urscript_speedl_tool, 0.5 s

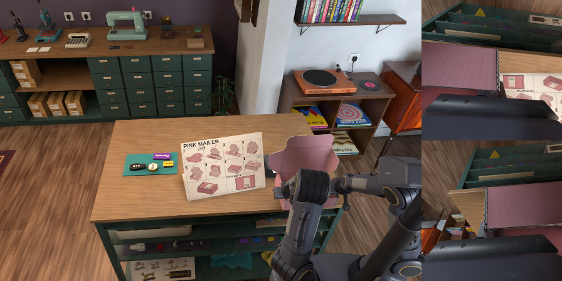R 559 1099 899, -4 87 49, -100 0 -9, 9. L 330 1100 877, -5 86 50, -100 0 -10, 9. Base. Camera 1249, 0 66 75, 100 -1 0

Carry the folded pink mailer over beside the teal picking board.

speedl(in_tool([0.000, -0.001, 0.000, 0.00, 0.00, 0.00]), a=5) # right
rq_move(237) # right
speedl(in_tool([0.000, -0.001, 0.000, 0.00, 0.00, 0.00]), a=5) # left
rq_move(236) # left
set_base([0.000, 0.291, 0.006])
